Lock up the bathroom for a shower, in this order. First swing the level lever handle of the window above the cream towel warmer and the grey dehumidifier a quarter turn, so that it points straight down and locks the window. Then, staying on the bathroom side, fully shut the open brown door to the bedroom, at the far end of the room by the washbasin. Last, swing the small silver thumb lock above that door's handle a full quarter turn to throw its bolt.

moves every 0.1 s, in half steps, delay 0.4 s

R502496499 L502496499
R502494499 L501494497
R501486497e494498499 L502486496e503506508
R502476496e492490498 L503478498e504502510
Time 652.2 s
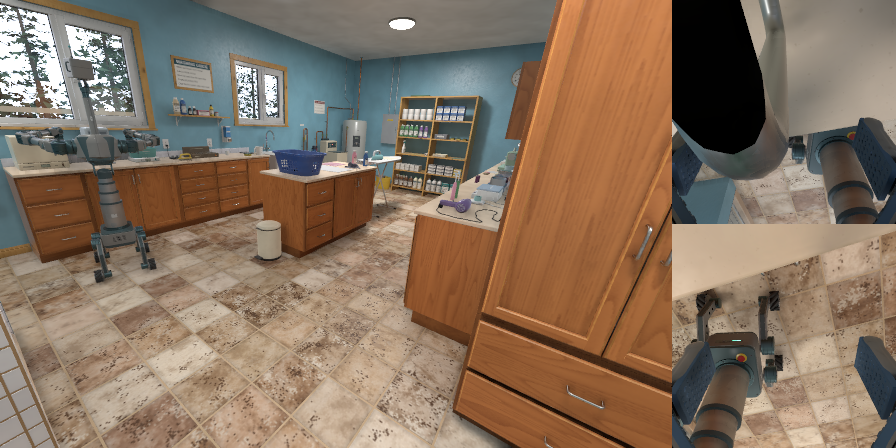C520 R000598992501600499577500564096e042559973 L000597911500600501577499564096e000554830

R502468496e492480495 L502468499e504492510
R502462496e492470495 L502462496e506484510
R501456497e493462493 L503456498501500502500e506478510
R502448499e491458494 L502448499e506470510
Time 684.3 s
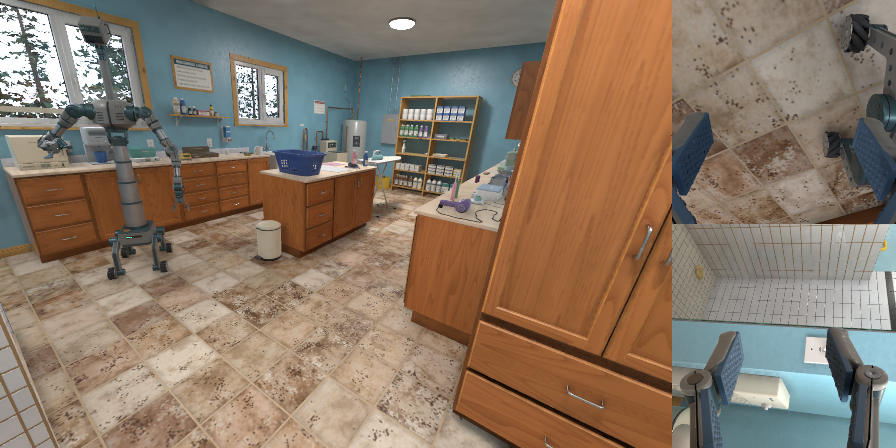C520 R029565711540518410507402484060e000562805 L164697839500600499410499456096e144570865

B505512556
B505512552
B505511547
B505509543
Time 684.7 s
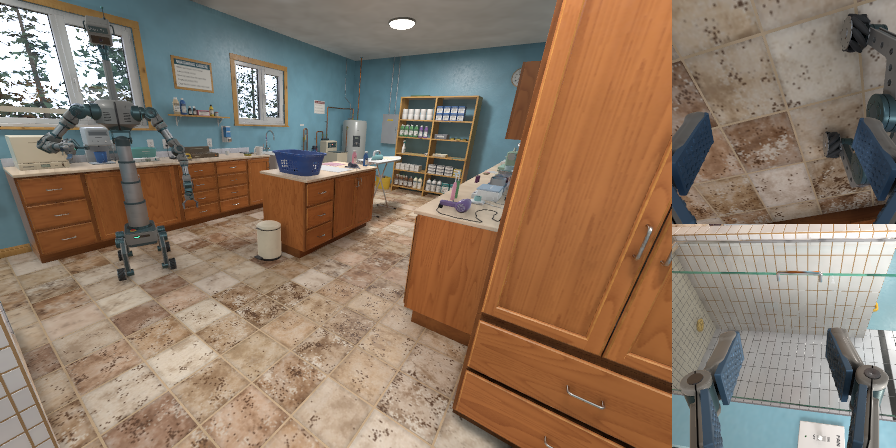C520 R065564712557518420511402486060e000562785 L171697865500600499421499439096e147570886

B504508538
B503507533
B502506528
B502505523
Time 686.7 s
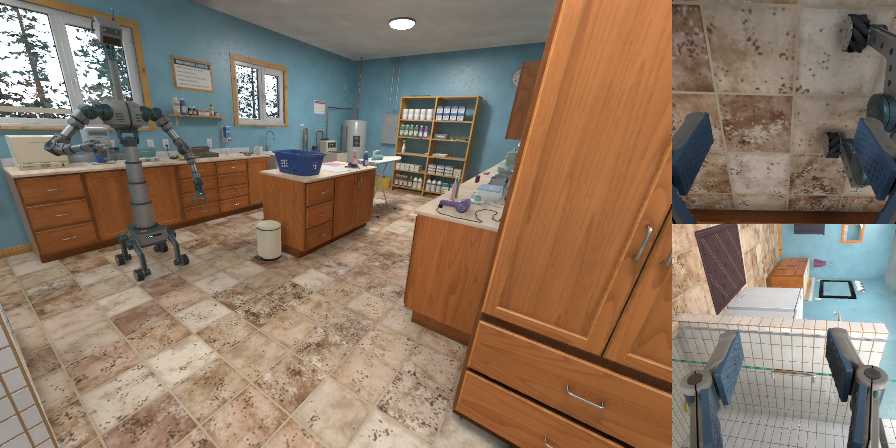C520 R118564721577518439514402490060e000562759 L177697896500600499441499419096e147570913

B545494500
B548493500
B552493501
B555492501
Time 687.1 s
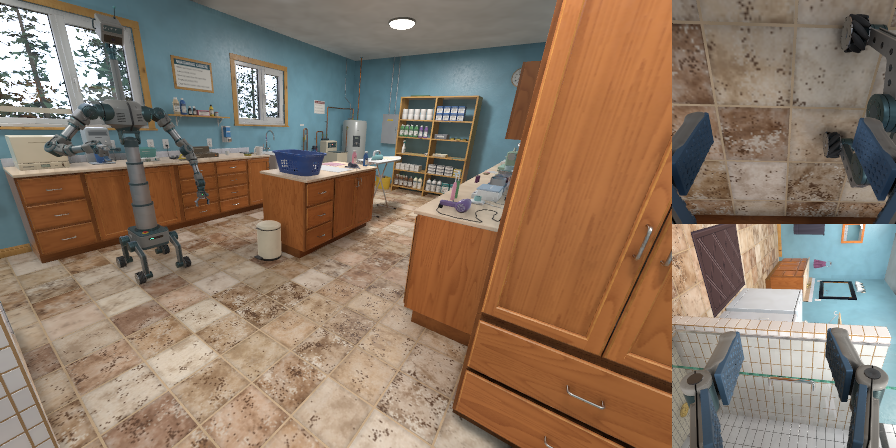C520 R130564709578518439514402490060e007562748 L189697885500600499441499419096e157570903

B558492501
B560492501
B563491501
B566490501
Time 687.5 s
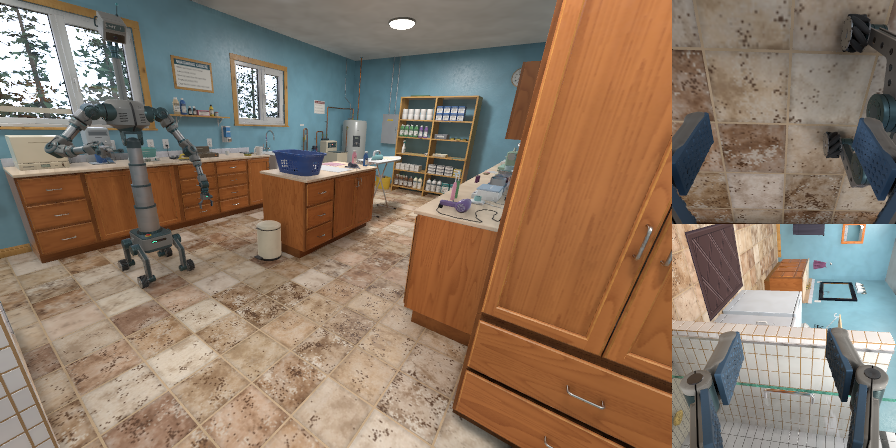C520 R146564694578518440514402490060e023562734 L204697870500600499441499419096e172570888

B568491501
B569491501
B571490501
B572489501
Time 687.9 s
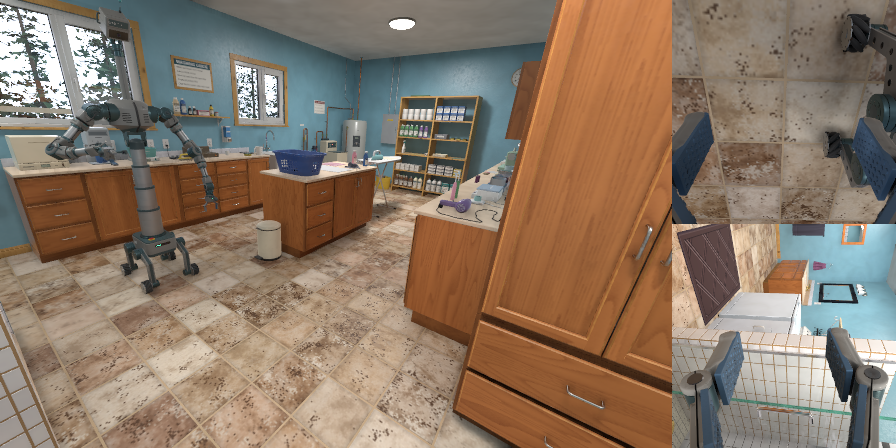C520 R166564675578517440514402490060e042562715 L224697851500600499441499419096e191570870

B573490501
B574490501
B574490501
B574490501
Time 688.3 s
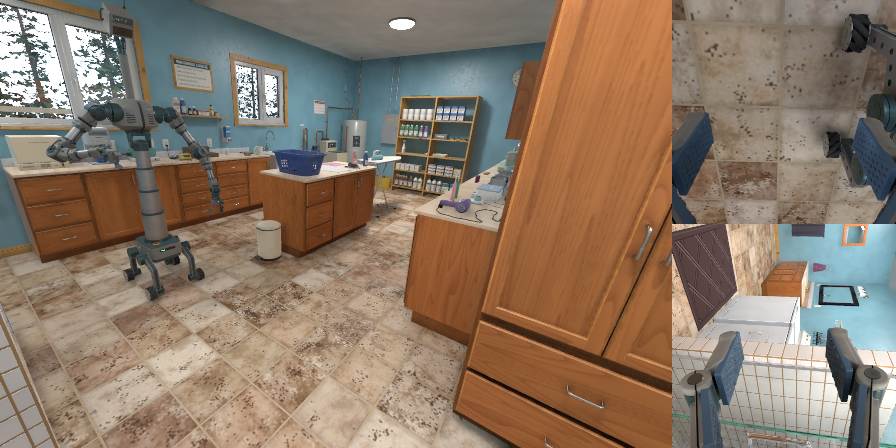C520 R189564654578518440514402490060e065562693 L246697830500600499442499419096e213570849

B574490501
B573489501
B572489501
B571490501
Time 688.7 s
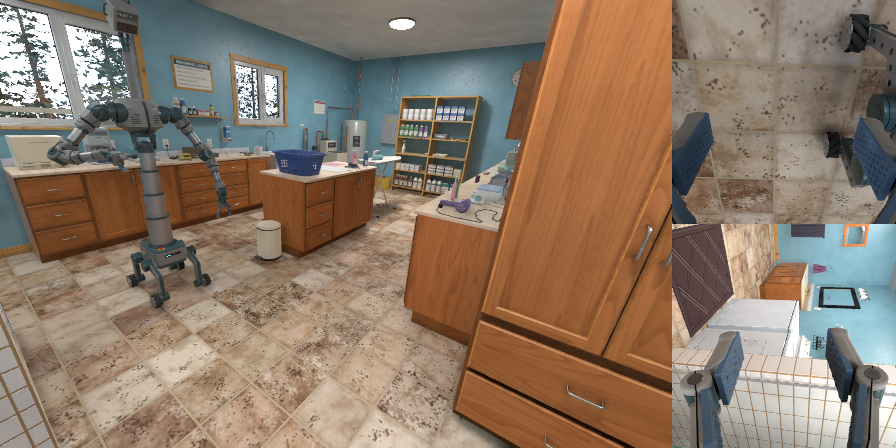C520 R213565631578518440514402490060e088562671 L270697808500600499442499419096e237570826

B570491501
B568491501
B566491501
B564491500
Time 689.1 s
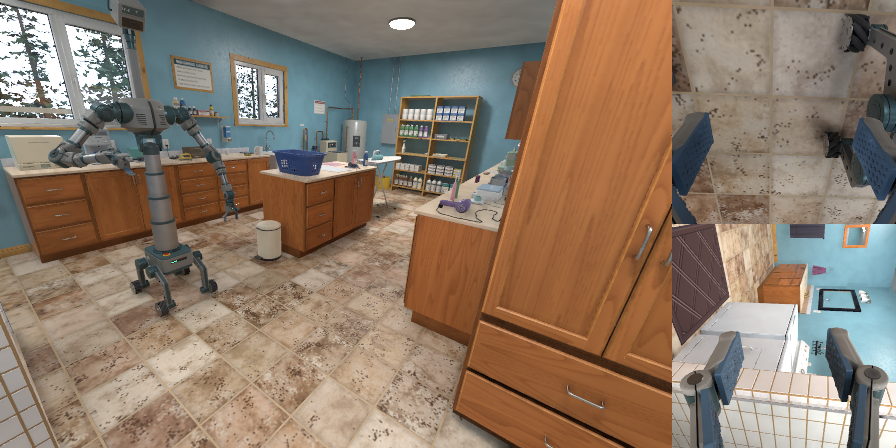C520 R237564609578518441514402490060e112562648 L293697785500600499442499418096e260570804

B562491500
B559491501
B556492501
B553493501
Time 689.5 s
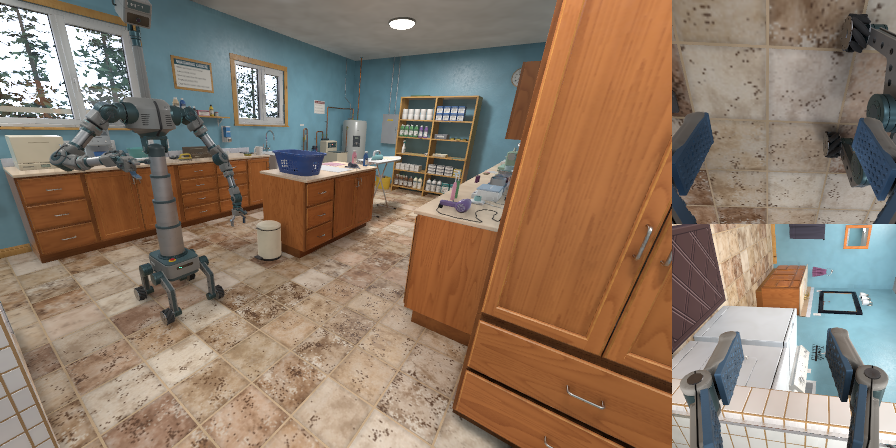C520 R260565588579518441514402490060e135562627 L315697765500600499442499418096e282570784

B550493501
B546494501
B542494500
B539495500
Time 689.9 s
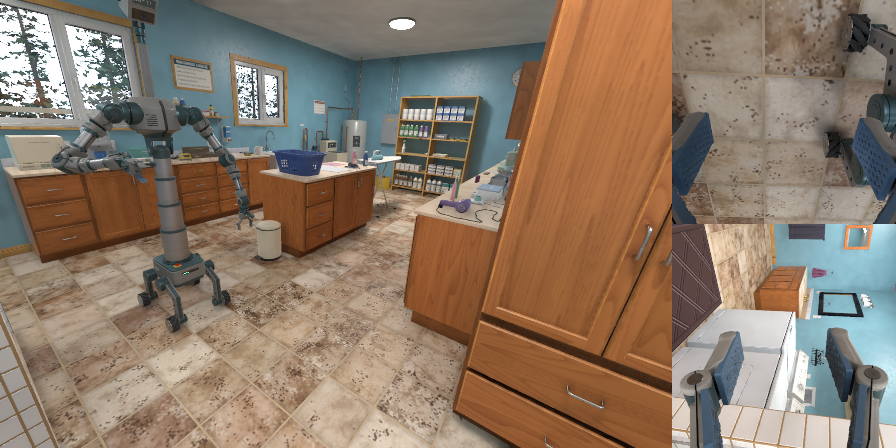C520 R278565571579518441514402490060e154562609 L333697748500600499443499418096e301570766

B535495501
B530496501
B525496500
B521497500
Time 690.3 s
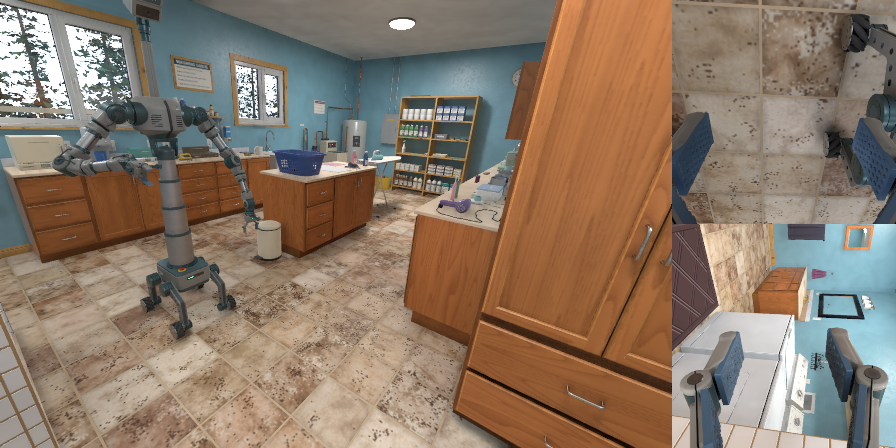C520 R293565557579518441514402490060e169562594 L348697734500600499443499418096e316570752

B517497500
B513498500
B508499500
hold
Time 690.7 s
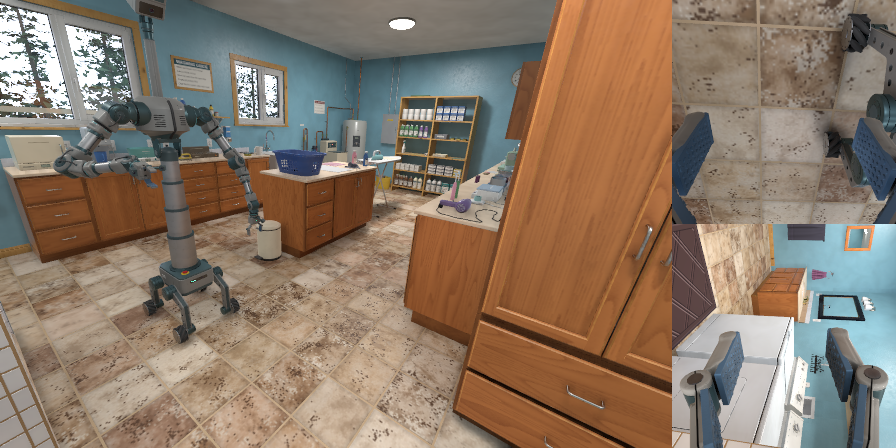C520 R303565548579518441514402490060e180562585 L357697726500600499443499418096e326570743

B502500500
B506499500
B510499500
B515498500
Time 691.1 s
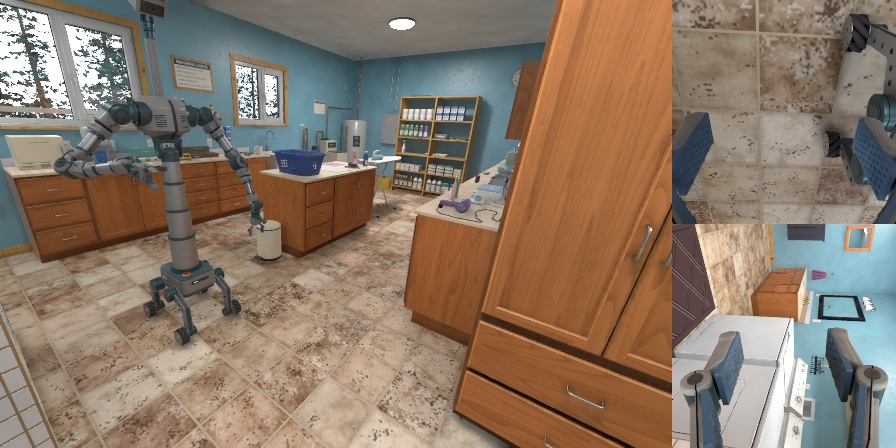C520 R307565545579518441514402490060e184562581 L361697722500600499443499418096e330570738

B519497500
B524496500
B528496500
B532496500
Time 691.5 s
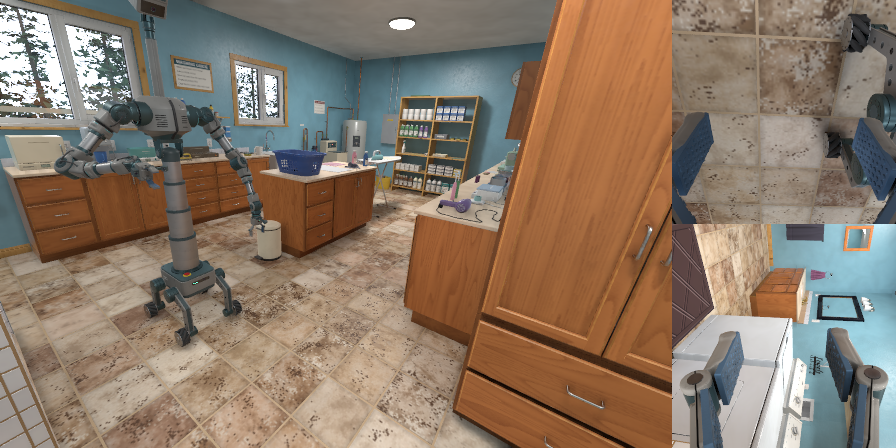C520 R308564544579517441514402490060e186562579 L363697721500600499443499418096e332570737

B536495500
B541494500
B545494500
B547494500
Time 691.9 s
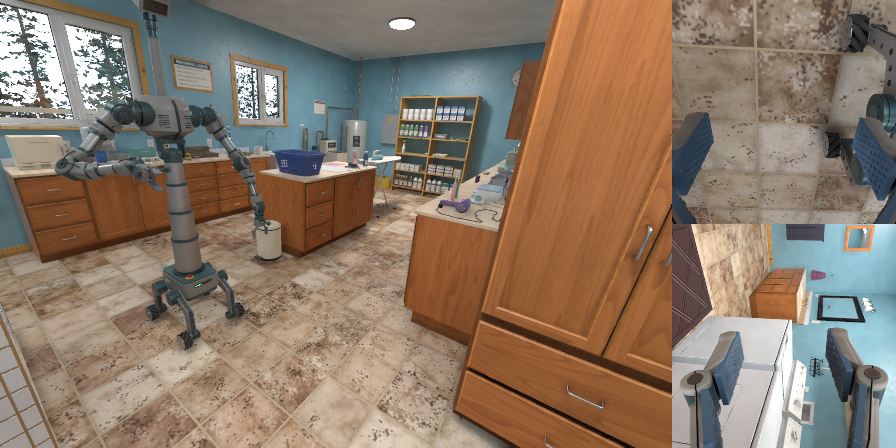C520 R317564536579518441514402490060e193562572 L371697713500600499443499418096e340570729

B551493500
B554492500
B557492501
B560492501
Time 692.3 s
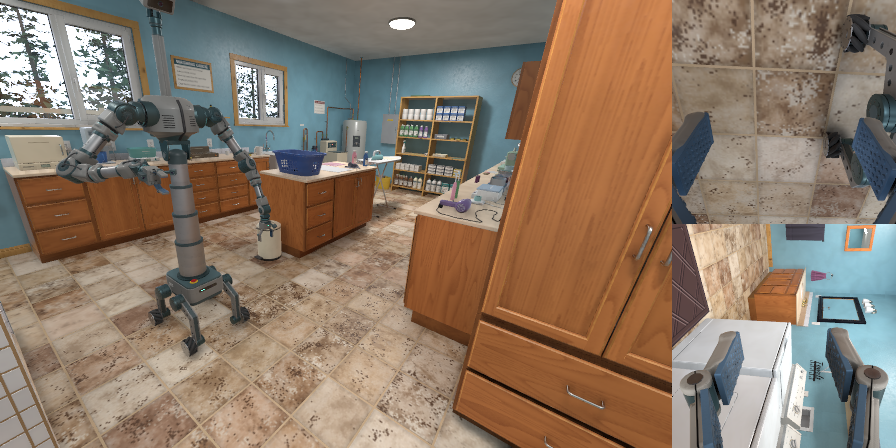C520 R328564525579518441514402490060e206562560 L383697702500600499443499418096e353570718

B563491500
B565491500
B567491500
B569490500
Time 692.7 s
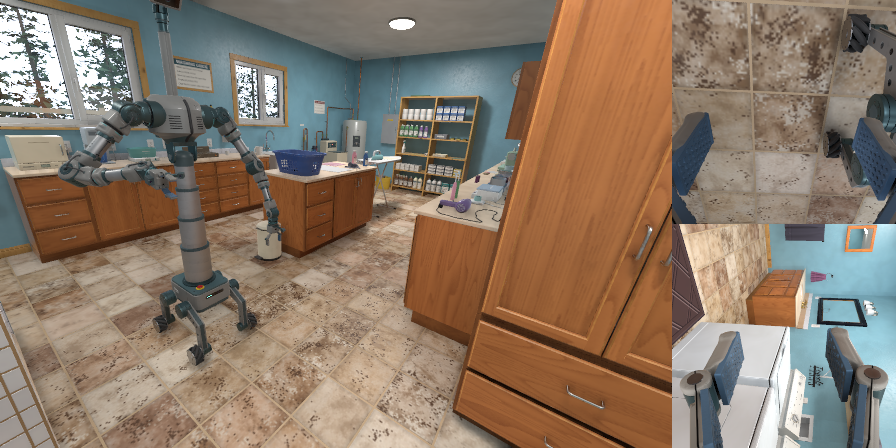C520 R349564507579518441514402490060e224562544 L403697684500600499443499418096e370570702

B570490500
B571490500
B573490500
B574490500
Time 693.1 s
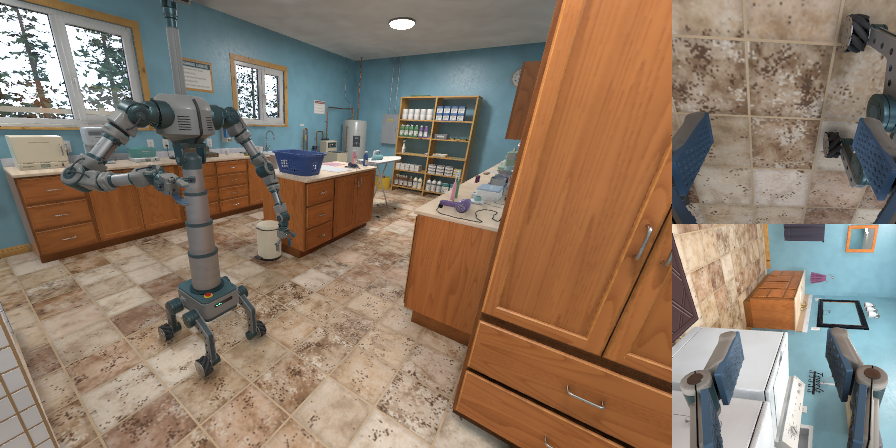C520 R370564487579518441514402490060e245562524 L424697664500600499443499418096e391570682

B574490500
B574489500
B573489500
B573490500
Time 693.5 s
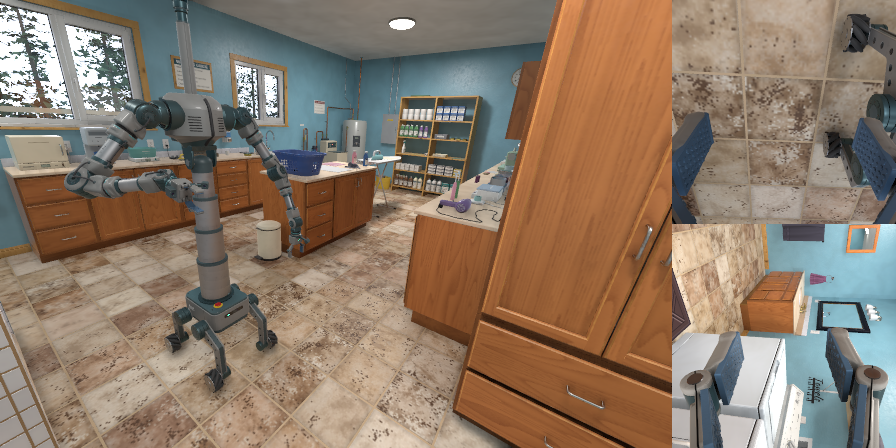C520 R390564468579518441514402490060e268562503 L445697645500600499443499418096e414570660

B573490500
B572490500
B571490500
B569490500
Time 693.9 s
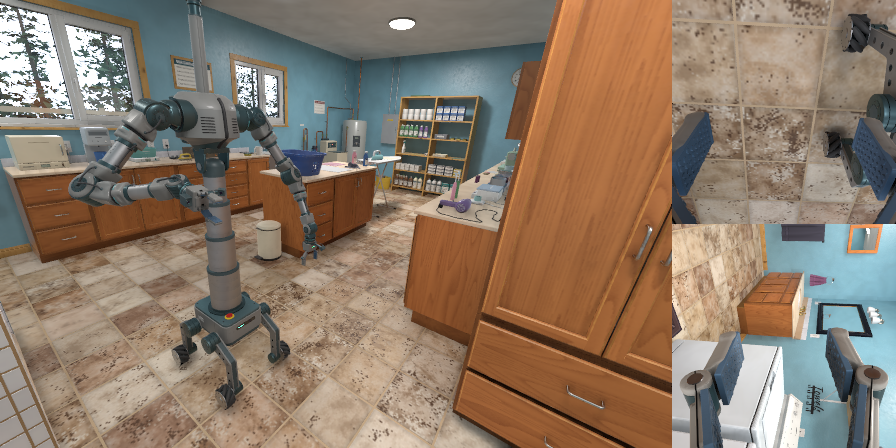C520 R417564442579518441514402490060e292562480 L472697620500600499443499418096e438570638

B568490500
B565491500
B563492500
B561492500
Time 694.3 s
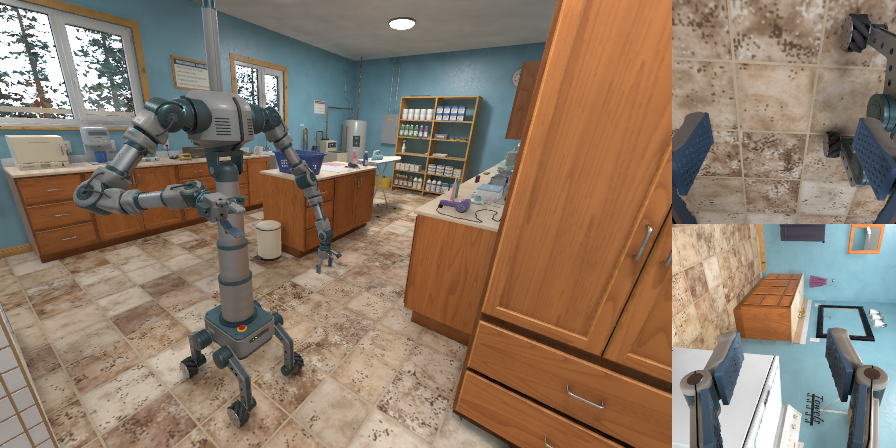C520 R441565421579518441514402490060e316562459 L495697598500600499443499418096e462570616

B558492500
B555492500
B552493501
B548493501
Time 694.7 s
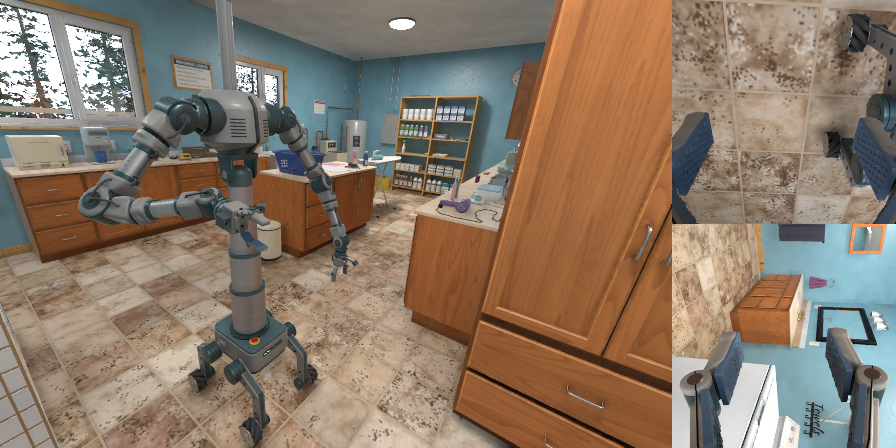C520 R462565401579518441514402490060e337562439 L516697578500600499443499418096e483570597

B545493500
B542494500
B537495500
B533495500
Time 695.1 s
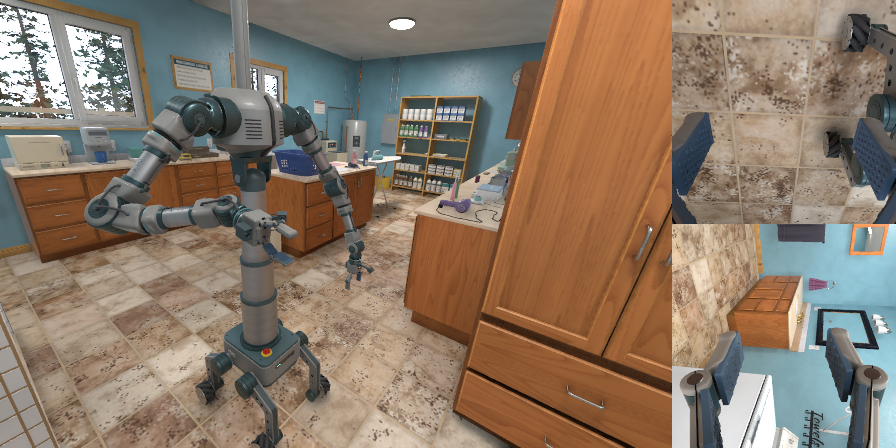C520 R480565385579518441514402490060e355562422 L534697562500600499443499418096e501570580

B529496500
B525497500
B521497500
B516498500
